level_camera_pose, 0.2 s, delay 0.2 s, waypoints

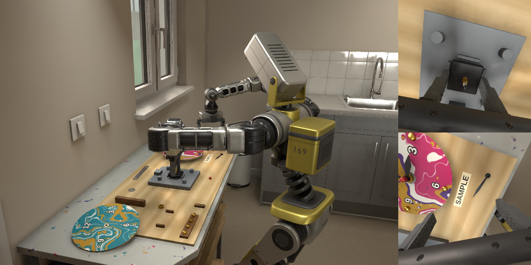R 63 513 1578, 0 100 -1, 96 0 27, 110. L -99 598 1322, 1 100 0, -25 0 -97, 55. Base. Camera 651, 0 30 95, 100 -1 0
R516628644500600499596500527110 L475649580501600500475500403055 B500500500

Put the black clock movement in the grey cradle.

R516628645500600499596500527110 L475648581500600500474500403045
